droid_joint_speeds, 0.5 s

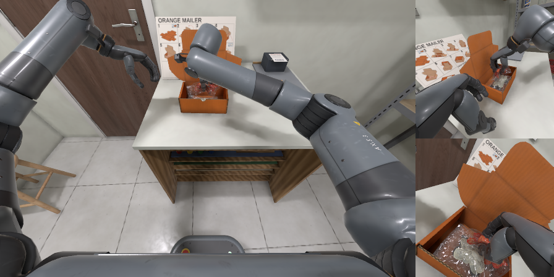R joints 79 29 -60 80 48 -84 64, 696 16 897, 0 -1 -100, 100 -2 0, 9, tips 17 38 123, 25 60 124, 6 66 124, -14 60 121. L joints 66 63 -37 77 112 -81 -2, 640 224 954, -30 -35 -89, -77 63 1, 48, tips 16 -14 123, 26 -79 125, 6 -79 125, -15 -79 121. Torso joints 476. Base. Head 0 50. Camera 127 0 1227, 64 0 -77, 0 -100 0

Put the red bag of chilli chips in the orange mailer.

[-0.06, -0.04, -0.12, -0.04, -0.06, 0.13, 0.07, 0.92, -0.001, -0.004, 0.002, 0.000, 0.000, 0.000, 0.000, 0.003, 0.002, 0.000, -0.002, 0.000, 0.01, 0.00, 0.00, -0.01, 0.00, -0.01, 0.00, 0.50, 0.000, 0.000, 0.000, 0.000, 0.000, 0.000, 0.000, 0.000, 0.000, 0.000, 0.000, 0.000, -0.004, 0.000, 0.000, 0.000, 0.00, 0.00]
